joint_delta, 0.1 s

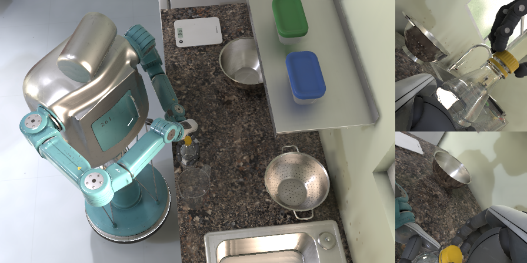R joints 96 11 -92 103 -98 52 -163, 365 117 1134, 0 1 -100, 19 98 1, 24, tips 16 26 124, 24 65 125, 5 64 125. L joints -19 23 -21 116 -45 4 149, 374 82 1023, 37 -93 1, -93 -37 4, 24, tips 16 -32 122, 21 -79 125, 5 -63 123. Torso joints 424. Camera 946 -515 2658, -32 38 -86, 77 63 -1

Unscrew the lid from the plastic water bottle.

R500500500499501501499485t501515496i499491497m500493497 L498487511484499519496485t496486496i500505500m500503499
